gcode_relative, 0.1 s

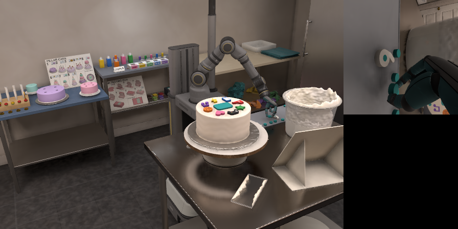R 399 289 33, 30 -45 -84, 84 55 0, 7, tips 13 26 104, 13 53 105, 6 37 57. Base. Camera 1787 -978 895, -83 37 -42, 43 90 -4

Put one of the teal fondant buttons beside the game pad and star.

G91 G1 X0.0 Y0.0 Z7.9 A0.0 B0.0 C0.0 S0.0
